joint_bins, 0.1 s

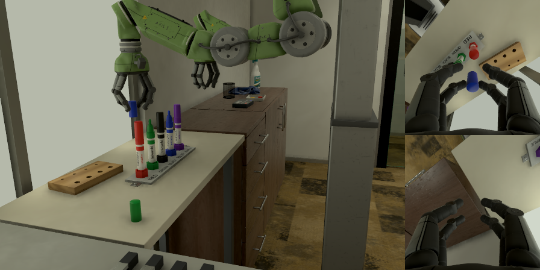R joints 23 -25 92 47 117 150 35, 442 -351 204, 0 -1 -100, 50 87 -1, 31, tips 19 -24 147, 18 24 146, -18 23 147, -18 -23 146. L joints -1 -25 95 44 62 -151 -69, 475 192 213, 0 1 -100, 68 74 1, 35, tips 19 26 147, 18 -25 147, -18 -18 144, -18 19 144. Torso joints 785. Base. Camera -64 1125 398, 32 -91 -25, -94 -33 -2

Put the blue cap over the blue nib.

128 128 128 128 128 128 128 63 128 128 128 128 128 128 128 128 128 128 128 128 114 127 128 132 135 121 138 70 128 128 128 128 128 128 128 128 128 128 128 128 128 128 128 128
